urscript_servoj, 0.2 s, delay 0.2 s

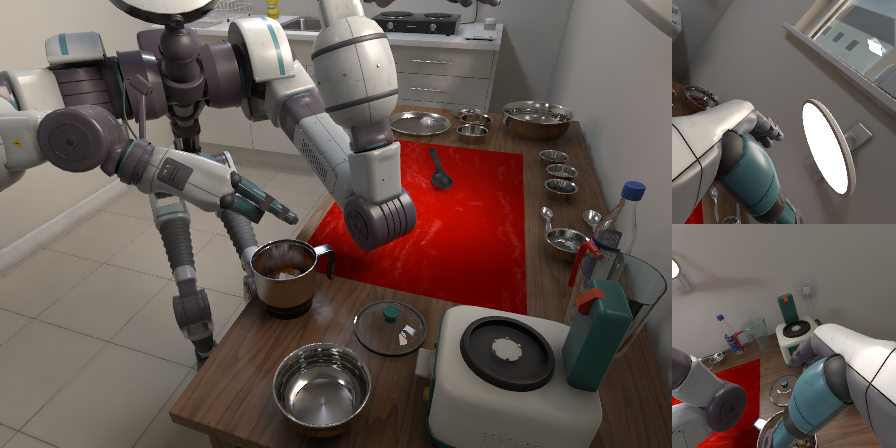R joints 141 58 -99 133 84 -30 79, 573 26 250, -27 70 -66, 93 36 0, 85, tips 22 -14 151, 22 129 153, 9 54 92. L joints 96 8 2 142 -65 -113 62, 530 453 513, 85 48 -23, 49 -87 0, 119, tips 21 13 152, 30 -130 154, 6 -130 154. Torso joints 281. Camera 1158 -114 595, -75 35 -55, 43 90 -2
servoj([2.4612, 1.0124, -1.7248, 2.3212, 1.4663, -0.5315, 1.3719]) # right
rq_move(73) # right
set_thumb([0.022, -0.014, 0.151]) # right
set_index([0.022, 0.129, 0.153]) # right
set_middle([0.009, 0.054, 0.092]) # right
servoj([1.6798, 0.1392, 0.0338, 2.4823, -1.1424, -1.9762, 1.0833]) # left
rq_move(0) # left
set_thumb([0.021, 0.013, 0.152]) # left
set_index([0.030, -0.130, 0.154]) # left
set_middle([0.006, -0.130, 0.154]) # left
set_torso([0.281])

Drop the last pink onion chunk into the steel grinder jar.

halt
